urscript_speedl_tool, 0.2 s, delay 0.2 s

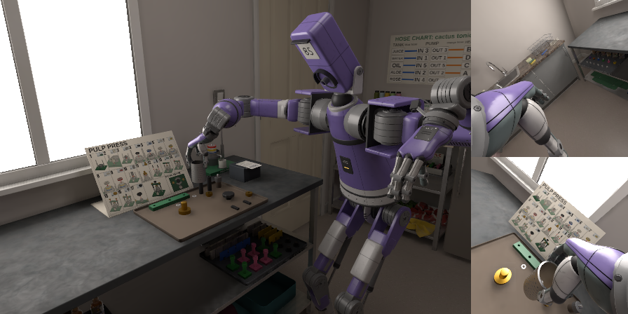R -168 426 1316, 0 100 -1, -86 0 52, 52, tips 15 12 124, 24 79 125, 6 79 125, -10 42 56. L 370 290 686, 0 100 0, 84 0 55, 96, tips 15 12 123, 21 -106 124, 4 -106 125, -13 -107 122. Base. Camera 611, -1 29 96, 100 3 0

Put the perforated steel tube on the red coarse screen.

speedl(in_tool([-0.224, 0.071, -0.044, 0.01, 0.00, -0.03]), a=5) # right
rq_move(156) # right
set_thumb([0.000, 0.000, 0.000]) # right
set_index([0.000, 0.000, 0.000]) # right
set_middle([0.000, 0.000, 0.000]) # right
set_ring([0.000, 0.000, 0.000]) # right
speedl(in_tool([0.000, 0.000, 0.000, 0.00, 0.00, 0.00]), a=5) # left
rq_move(0) # left
set_thumb([0.000, 0.000, 0.000]) # left
set_index([0.000, 0.000, 0.000]) # left
set_middle([0.000, 0.000, 0.000]) # left
set_ring([0.000, 0.000, 0.000]) # left
set_base([0.000, 0.000, 0.00])
